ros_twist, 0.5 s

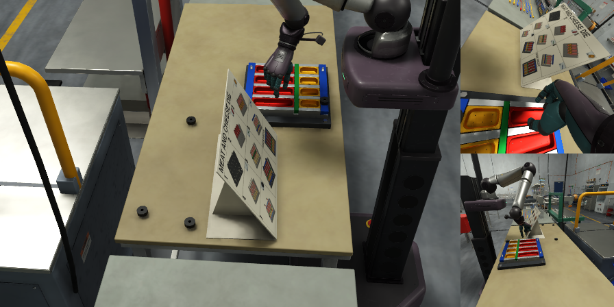R 319 -158 958, -1 0 -100, 47 88 0, 23, tips 15 20 124, 15 74 125, 6 43 74, -10 40 66, -21 39 60. Base. Camera 324 1269 2058, 9 -71 -70, -100 -9 -3

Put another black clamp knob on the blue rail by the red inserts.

twist: {linear: {x: 0.233, y: 0.044, z: 0.000}, angular: {x: -0.01, y: 0.00, z: 0.09}}
gripper: {position: 0.023}
thumb: {thumb_x: 0.000, thumb_y: 0.000, thumb_z: 0.000}
index: {index_x: 0.000, index_y: 0.000, index_z: 0.000}
middle: {middle_x: 0.000, middle_y: 0.000, middle_z: 0.000}
ring: {ring_x: 0.000, ring_y: 0.000, ring_z: 0.000}
little: {little_x: 0.000, little_y: 0.000, little_z: 0.000}
cmd_vel: {linear: {x: 0.000, y: 0.000}, angular: {z: 0.000}}
